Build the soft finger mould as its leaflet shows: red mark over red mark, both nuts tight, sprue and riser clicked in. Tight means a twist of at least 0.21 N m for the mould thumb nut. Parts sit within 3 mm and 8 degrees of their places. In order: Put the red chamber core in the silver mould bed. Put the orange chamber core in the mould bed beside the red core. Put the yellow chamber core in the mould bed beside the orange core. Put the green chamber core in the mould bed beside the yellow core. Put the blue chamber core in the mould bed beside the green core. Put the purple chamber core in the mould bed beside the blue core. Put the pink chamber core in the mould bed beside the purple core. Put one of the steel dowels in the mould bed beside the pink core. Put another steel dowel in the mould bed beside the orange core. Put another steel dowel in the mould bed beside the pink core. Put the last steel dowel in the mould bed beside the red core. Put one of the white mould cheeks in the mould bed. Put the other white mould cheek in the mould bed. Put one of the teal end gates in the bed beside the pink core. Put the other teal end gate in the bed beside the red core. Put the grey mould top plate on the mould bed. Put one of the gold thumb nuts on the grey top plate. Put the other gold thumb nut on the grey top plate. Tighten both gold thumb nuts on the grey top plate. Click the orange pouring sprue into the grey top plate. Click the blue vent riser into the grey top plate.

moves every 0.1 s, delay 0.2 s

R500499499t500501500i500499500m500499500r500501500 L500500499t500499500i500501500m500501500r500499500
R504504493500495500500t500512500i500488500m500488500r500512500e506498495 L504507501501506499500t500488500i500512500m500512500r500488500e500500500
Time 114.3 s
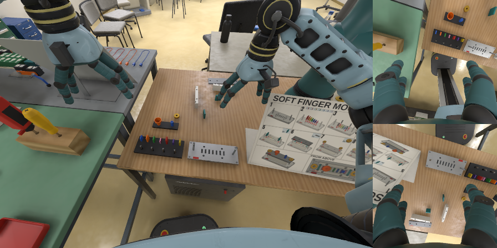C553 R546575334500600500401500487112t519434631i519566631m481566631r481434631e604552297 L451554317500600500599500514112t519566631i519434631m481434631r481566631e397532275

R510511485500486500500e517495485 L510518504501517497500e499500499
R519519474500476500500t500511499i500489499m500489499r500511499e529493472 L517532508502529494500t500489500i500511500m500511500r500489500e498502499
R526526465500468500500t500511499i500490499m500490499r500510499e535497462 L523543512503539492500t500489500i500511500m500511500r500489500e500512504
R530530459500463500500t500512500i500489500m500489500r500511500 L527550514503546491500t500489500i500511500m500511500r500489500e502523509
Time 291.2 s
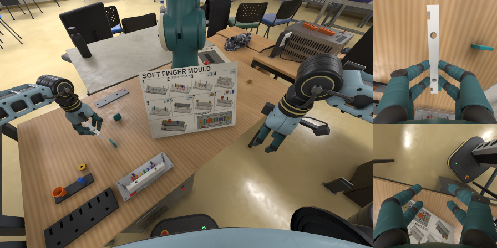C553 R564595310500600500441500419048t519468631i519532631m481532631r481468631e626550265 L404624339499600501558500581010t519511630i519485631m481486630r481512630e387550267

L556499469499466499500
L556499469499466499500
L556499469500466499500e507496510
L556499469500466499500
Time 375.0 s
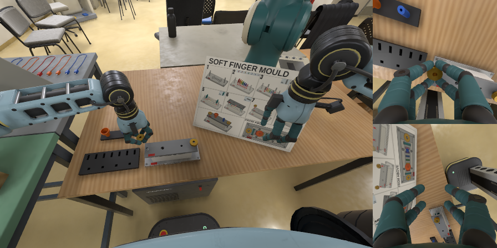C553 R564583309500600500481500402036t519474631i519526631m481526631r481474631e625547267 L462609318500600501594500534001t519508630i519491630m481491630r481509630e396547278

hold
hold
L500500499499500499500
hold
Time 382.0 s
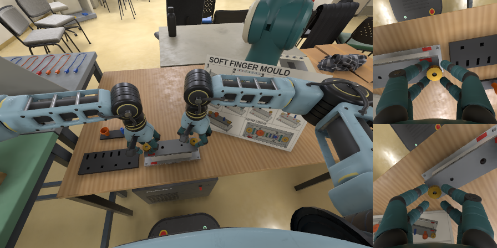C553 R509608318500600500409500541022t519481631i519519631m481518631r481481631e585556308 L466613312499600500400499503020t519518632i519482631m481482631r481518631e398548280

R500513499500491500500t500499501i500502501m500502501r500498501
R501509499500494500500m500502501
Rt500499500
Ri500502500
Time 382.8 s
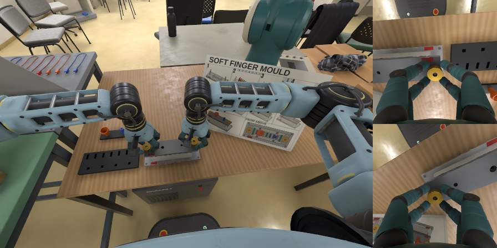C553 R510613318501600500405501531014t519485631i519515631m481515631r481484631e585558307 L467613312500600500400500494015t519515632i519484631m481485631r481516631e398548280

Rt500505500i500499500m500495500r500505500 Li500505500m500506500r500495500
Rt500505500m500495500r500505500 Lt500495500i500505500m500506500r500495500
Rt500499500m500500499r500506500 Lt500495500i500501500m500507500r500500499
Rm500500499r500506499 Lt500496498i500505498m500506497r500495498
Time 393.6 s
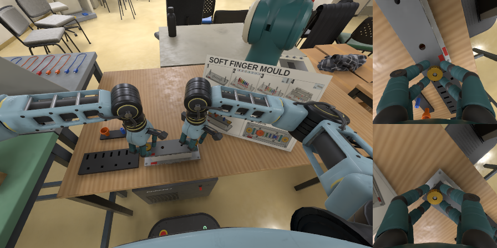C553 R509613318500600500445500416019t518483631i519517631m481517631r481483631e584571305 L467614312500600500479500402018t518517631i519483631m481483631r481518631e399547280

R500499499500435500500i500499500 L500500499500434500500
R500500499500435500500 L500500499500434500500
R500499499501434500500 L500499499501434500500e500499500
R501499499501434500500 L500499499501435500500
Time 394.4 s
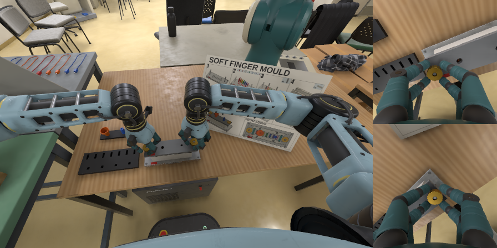C553 R509613318500600500587500451016t518484631i519516631m481516631r481484631e584566306 L467614312500600500599500485016t518516631i519484631m481484631r481516631e398548280

R500499499500434501500 L500499499500434500500
R500499499500434500500 L501499499500435500500
R501499499500434500500 L501500499500435500500
R500499499500435500500 L500500499500435500500
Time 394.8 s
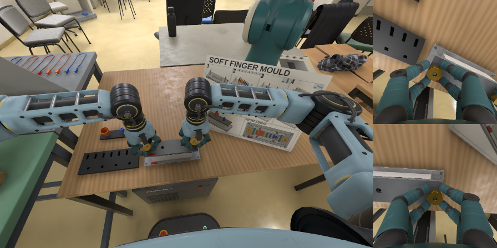C553 R509614318500600500595500530016t518484631i519516631m481516631r481484631e585564307 L467614312500600500578500563016t518516631i519484631m481484631r481516631e398548280

R500499499500435500500 L500500499500434500500e501500501
R500500499500434500500 L500499499500434500500
R500500499500434500500 L500499499500434500500
R501500500500434500500 L500500499500435500500e502499501
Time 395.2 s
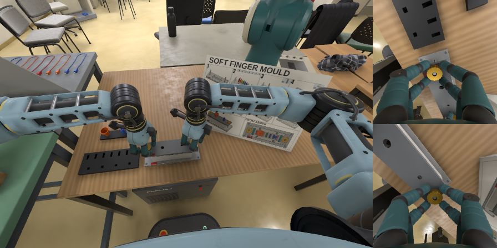C553 R509614318500600500544500590016t518484631i519516631m481516631r481484631e585562307 L467614312500600500508500600016t518516631i519484631m481484631r481516631e398549280

R500499500500435500500 L500499499499435500500
R500499499500435500500 L501499499500435500500
R500499499499435500500t500505500i500495500m500495500r500504500 L500499499500434500500t500495500i500505500m500504500r500495500
R501499499499434500500 L500500499500434500500
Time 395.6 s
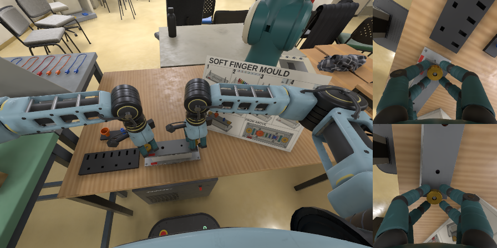C553 R509614318500600500464500593016t518484631i519516631m481516631r481484631e585560307 L467614312500600500433500574016t518516631i519484631m481484631r481516631e398549280

R501499499500438500500t500505500i500495500m500495500r500505500 L500500499500438500500t500495500i500505500m500504500r500495500
R500500499500457500500t500506500i500495500m500495500r500505500 L500500500500457500500t500501500i500505500m500504500r500495500e500498500
R500500500500479500500t500501500i500499500m500495500r500505500 Li500505500m500504500r500495500
Rt500502499i500496499m500497499r500503499 Li500505500m500505500r500495500
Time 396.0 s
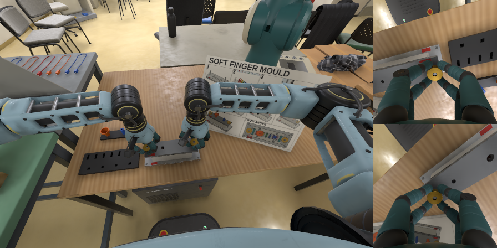C553 R510614318500600500409500540007t519489631i519512631m481512631r481487631e585559307 L467614312500600500400500505007t518512631i519488631m481488631r481511631e398550280

Rt500505497i500491496m500493496r500508496 L500499499500499500500i500506500m500499500r500494500
Rt500506497i500489495m500492496r500508496 L500500499t500497499i500504498m500503498r500496498
Lt500494498i500509495m500509496r500490495
R501499499500504500500t499507497i500489495m500491496r500509496 L500500499500504500500t500491496i500514492m500514493r500485492
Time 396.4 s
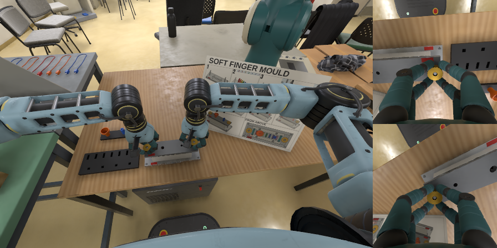C553 R509614318500600500405500530002t519491631i519509631m481509630r481491630e585559308 L467614312500600500400500494007t518514631i519491632m481489631r481509632e398549280

R501499499500522500500t499508497i500488495m500489496r500510496 L501500499500523500500t500492496i500515492m500514493r500485492
R501499499500544500500t499509496i500487494m500488494r500511495 L500499499500544500500t500492497m500513494
R500499499500559500500 L500499499500559500500
R500499499501564500500 L500499499500564500500
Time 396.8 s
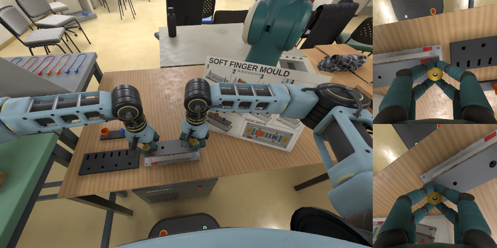C553 R509614318500600499410500545000t519492630i519508630m481508630r481492630e585559307 L467615312500600500400500510001t519510629i519493630m481493629r481507630e398549280

R500499499501565500500m500489495 L500499499500565500500
R500499499500565500500 L500499499500565500500
R500499499500565500500e500504500 L500499499500565500500e501497501
R500499499500565500500 L500499499501565500500
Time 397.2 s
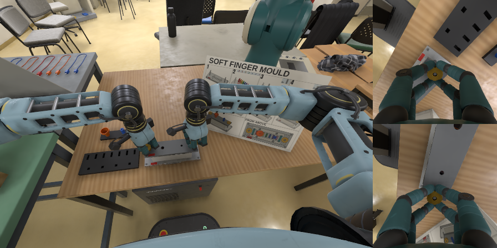C553 R509614318500600500468500595000t519492630i519508630m481508630r481492630e585561307 L467615312500600500437500577001t519510630i519493630m481493630r481506630e398549280

R500499499500566500500 L500499499501565500500
R500499499500566500500 L500499500500565500500
R500499499500565500500 L500499500500565500500
R500499499501565500500 L501499500500565500500e501498501
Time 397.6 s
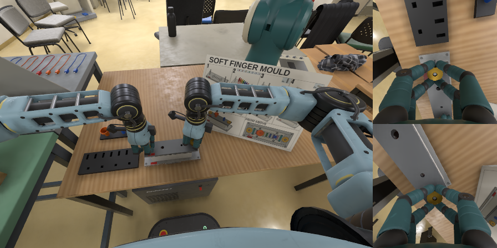C553 R509614318500600499547501588000t519492630i519507630m481508630r481492630e585561307 L467614312500600500512500599001t519510630i519493630m481493630r481506630e398548280

R500499499501565500500 L501499500500566500500
R500499500500565500500 L501499500500566500500
R500499500500565500500 L500498500500565500500
R500499500500565500500 L500498500500565499500
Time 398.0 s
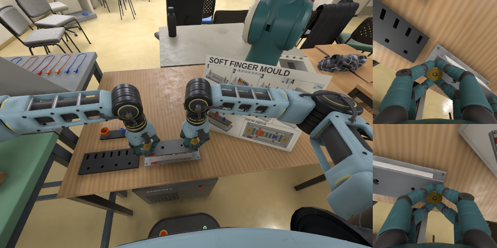C553 R510614318500600500597500526000t519492630i519508630m481508630r481492630e585563307 L467614312500600499581501559000t519509629i519493630m481493630r481506630e399548280

R500499500500566499500 L501499500500565499500e500497500
R500499500500566500500 L501499500500565499500
R500499500500565500500 L501499500501565500500
R500499500500565500500 L501498500501566500500
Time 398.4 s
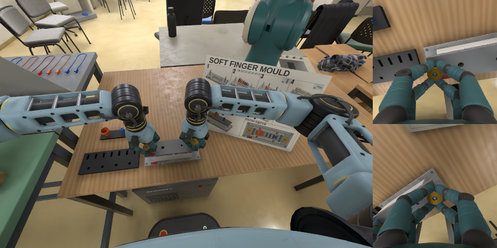C553 R510614318500600500585500448000t519493630i519508630m481508630r481492630e585566306 L467615312500600499598500482000t519509629i519493630m481493630r481506630e399549280

R500499500500565500500 L501498500500566500500
R500499500500565500500 L501499500500565500500
R500498500500565500500 L501499499500565500500
R500498500500566499500 L501498499500565500500
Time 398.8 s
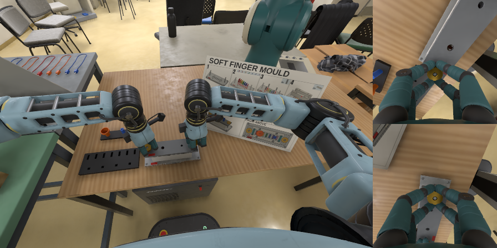C553 R509615318500600500521500402000t519493630i519508630m481508630r481492630e584569306 L467615312499600500555500416000t519509630i519493630m481493630r481506630e399548280

R500499500500566499500e498504500 L501498499500565500500e502497499
R500499500500566500500 L501499499500565500500
R500498500500565500500 L501498499500566500500
R500498500500562500500t500506498i500491496m500491496r500508497 L501498499500562500500i500513494r500487494
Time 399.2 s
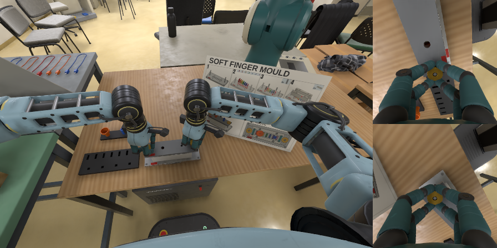C553 R509614318500600500443500418000t519493630i519508630m481508630r481492630e584571305 L467615312500600500477500403000t519509630i519493630m481493630r481506630e399548280

R500498500500544500500t500502499i500497499m500497499r500503499 L501498499500545500500t500497499i500508496m500507497r500492496
R500499499501521500500t500499500i500501500m500501500r500499500 L501498499500521500500t500502500i500499499m500498500r500502499
R501499499501487500500t500497500i500503500m500503500r500497500 L501499499500487500500t500506501i500492500m500492501r500508500
R501499499500459500500t500496500i500505500m500505500r500495500 L501499499500459500500t499506501i500492500m500491501r500509500e501499501
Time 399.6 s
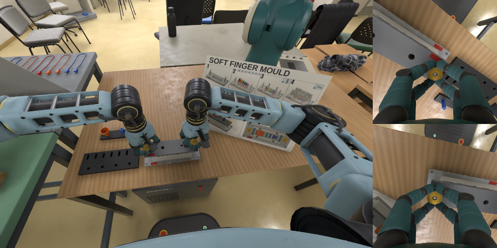C553 R509614318500600500404500471001t520492630i519509631m481508630r481492630e583573304 L467614312500600501421500438001t519510630i519492630m481493630r481507631e398548280

R500499500500441500500t499494500i500506500m500506500r500494500 L500499499500441500500t499505501i500492501m500492501r500508501
R500499499500435500500t499493500i500505499m500507500r500494500 L500499499500435500500t500502501m500496501r500506501
R500499499500434500500t499496501i500504500r500497501 L500499499500434500500i500499500m500499500r500502500e500498500
R501499499500434500500i500501500m500502500 L500499499500434500500r500499500
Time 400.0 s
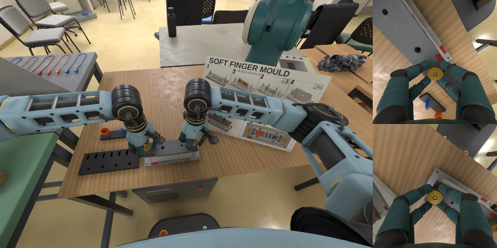C553 R509614318500600500429500429012t519486630i519514631m481514630r481486630e584572305 L467615312500600500460500409016t518516631i519484631m481484631r481516631e399548280

R501500499500435500500 L500500499500435500500i500501500
R500499499500435500500t500501500m500499501 L500500499500435500500
R500500499500435500500 L500500499500435500500
R500499499500434500500 L500499499500434500500
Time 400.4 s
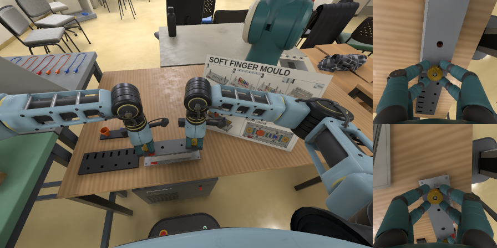C553 R509614318500600500503500400017t518483631i519516631m481517630r481484631e584568306 L467614312500600500539500408016t519516631i519484631m481484631r481516631e399547280

R501500499500434500500 L500499499500434500500
R500499499501434501500 L500499499501434500500e500499500
R500499500501435501500 L500500499501435500500
R500499499500435500500 L500500499500435500500
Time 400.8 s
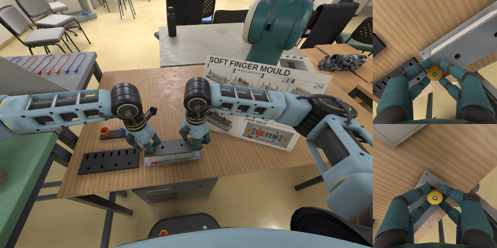C553 R509614318500600500575500434016t518484631i519516631m481516631r481484631e584566306 L467614312500600499594500466016t519516631i519484631m481484631r481516631e399548280

R500500499500434500500 L501500499500434500500
R500499499500434500500 L501499499500434500500e501500501
R501499499500434500500 L501499499500434500500
R501499499500435500500 L500499499500435500500
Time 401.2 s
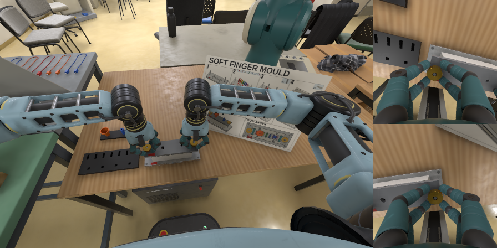C553 R509614318500600500599500510016t518484631i519516631m481516631r481484631e585564307 L467614312500600500589500545016t519516631i519484631m481484631r481516631e398549280

R500500499500435501500 L500500499500435500500
R500500499500435501500 L500500499500435500500e500499500
R500499499500434500500 L500500499500434500500
R501499499500434500500 L500499499500434500500
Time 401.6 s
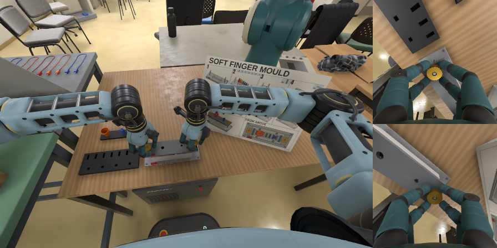C553 R509614318500600500561500579016t518484631i519516631m481516631r481484631e585562307 L467615312500600500528500596016t519516631i519484631m481484631r481516631e398549280

R500499500500434500500 L500499499500434500500
R500500500500435500500 L500499499499435500500
R500500499500435500500 L500500499499435500500e501500501
R500499499500435500500t500505500i500496501m500494500r500506500 L501500499500435500500t500494500i500504500m500504500r500495500
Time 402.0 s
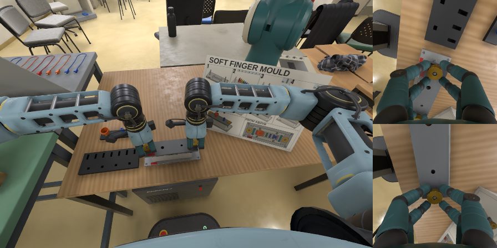C553 R509614318500600500483500599016t518484631i519516631m481516631r481484631e585560307 L467614312500600500449500586016t519516631i519484631m481484631r481516631e398549280

R501499499500434500500 L501500499500434500500
R501500499500438500500t500505500i500495500m500494500r500506500 L500500499500438500500t500494499i500504500m500504500r500495500
R500500499500457500500t500506500i500494500m500494500r500506500 L500499499500457500500t500499499i500505500m500504500r500495500
R500499500500479500500t500506500i500494500m500494500r500501500 L500499499500479500500m500504500r500501500
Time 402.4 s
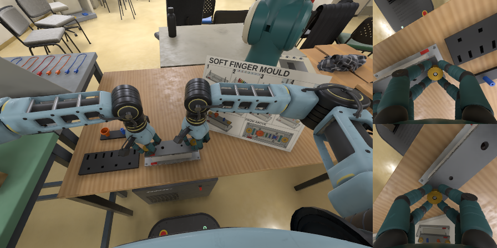C553 R509614318500600500417500556009t519488631i519513632m481512631r481488631e585559307 L467615312500600500402500522009t519512632i519487631m481487631r481512631e398549280

Rt500506499i500499499m500494499 Li500499500m500505500r500501500
R500500499t500504498i500494497m500494497r500507497 Li500499500m500505500
Rt499507496i500488494m500489494r500513494 Lt500499500i500503499m500502499r500496499
R500500499500504500500m500489494 L500499499500504500500t500495499i500509497m500507497r500491497
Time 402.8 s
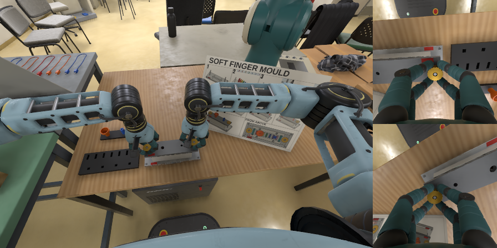C553 R509614318500600500405500530004t519491632i519512632m481509632r481489632e585559307 L467614312500600500400500494006t519512631i519489631m481490631r481512631e398550280

R500499499500522500500 L500499499500522500500t500493497i500512495m500509495r500488495
R500499499500544500500 L500499499500544500500m500509496e501496500
R500499499500559500500r500510496 L500499499500559500500
R500499499500564500500t499507497i500488495m500489495r500511495 L500499499501564500500t499495498i500511495m500509495r500489495
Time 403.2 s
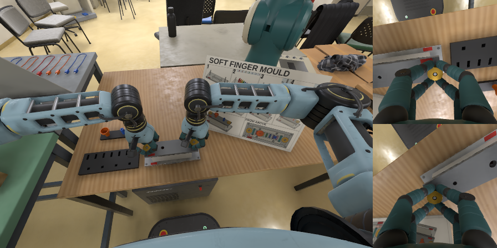C553 R509614318500600500411500545001t519493631i519510631m481506631r481493630e585559307 L467614312500600500400500509001t519509630i519492630m481492630r481509631e398550280

R500499499500565500500t499508496i500487494m500488494r500513494 L500499499500565500500i500512495m500511495r500488495
R500499499500565500500i500486494m500487494e499500500 L500499499500565500500t499494497i500513494m500512494r500487494
R500499499500565500500r500513494 L500499500500565500500i500513494
R500499499501565500500 L500499500501565500500
